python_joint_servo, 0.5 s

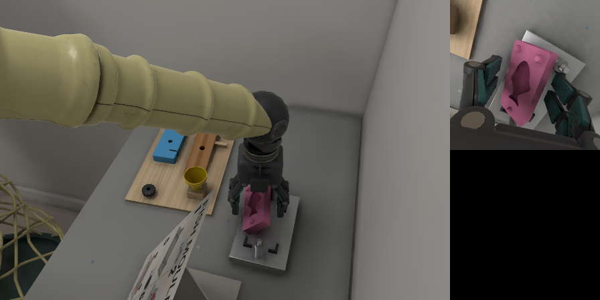R joints 121 22 32 85 131 54 -47, 858 -193 52, 0 0 -100, 99 -16 0, 78. Torso joints 614. Camera 772 -684 711, 3 70 -71, 100 -7 -2
arm.servo_j([2.110, 0.376, 0.550, 1.481, 2.286, 0.939, -0.818])
arm.gripper.move(0.078)
torso.move(0.614)

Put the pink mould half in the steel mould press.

arm.servo_j([2.105, 0.376, 0.550, 1.481, 2.282, 0.933, -0.815])
